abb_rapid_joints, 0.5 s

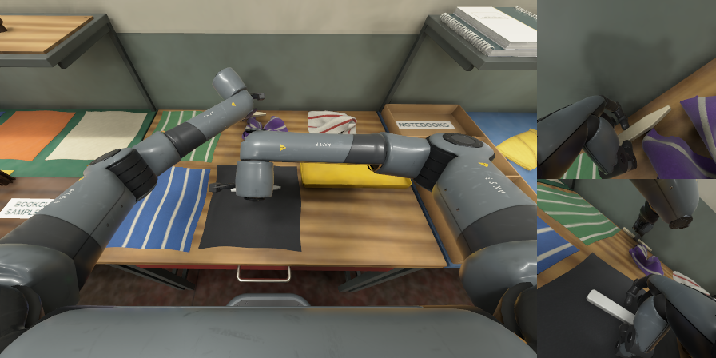R joints 65 36 -72 112 -145 90 -89, 454 37 782, 0 1 -100, 100 -7 0, 18, tips 17 22 108, 26 69 109, 6 44 70, -13 41 62. L joints 60 25 -55 61 30 -60 54, 772 99 804, 6 0 -100, -100 -6 -6, 8, tips 17 -28 107, 25 -61 109, 6 -44 65, -13 -41 59. Torso joints 559. Base. Head 0 55. Camera 123 0 1303, 57 0 -82, 0 -100 0
T_ROB_R: MoveAbsJ [65.1,35.7,-72.3,111.6,-145.3,89.7,-88.9], vmax, fine, tool0;
T_ROB_R: g_MoveTo 17.7;
T_ROB_R: Set_thumb [16.9,22.2,107.6];
T_ROB_R: Set_index [26.0,69.0,109.3];
T_ROB_R: Set_middle [5.6,43.9,70.2];
T_ROB_R: Set_ring [-13.3,41.1,61.9];
T_ROB_L: MoveAbsJ [59.7,25.0,-54.8,61.1,30.0,-60.0,54.2], vmax, fine, tool0;
T_ROB_L: g_MoveTo 7.7;
T_ROB_L: Set_thumb [17.4,-28.5,107.4];
T_ROB_L: Set_index [25.3,-61.3,108.6];
T_ROB_L: Set_middle [5.6,-44.0,65.1];
T_ROB_L: Set_ring [-13.4,-41.4,58.7];
Set_torso [558.9];
Set_base [0.0,0.0,0.0];
Set_head [-0.1,55.0];

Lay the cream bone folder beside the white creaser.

T_ROB_R: MoveAbsJ [66.0,36.9,-69.6,113.4,-143.0,91.7,-90.3], vmax, fine, tool0;
T_ROB_R: g_MoveTo 17.8;
T_ROB_R: Set_thumb [16.9,22.7,107.6];
T_ROB_R: Set_index [25.4,69.6,109.3];
T_ROB_R: Set_middle [5.6,43.9,74.2];
T_ROB_R: Set_ring [-13.3,40.1,65.9];
T_ROB_L: MoveAbsJ [61.4,28.1,-54.2,66.1,32.5,-64.2,54.2], vmax, fine, tool0;
T_ROB_L: g_MoveTo 0.0;
T_ROB_L: Set_thumb [18.2,-31.0,106.1];
T_ROB_L: Set_index [25.3,-57.9,107.6];
T_ROB_L: Set_middle [5.6,-44.0,65.0];
T_ROB_L: Set_ring [-13.3,-41.4,58.6];
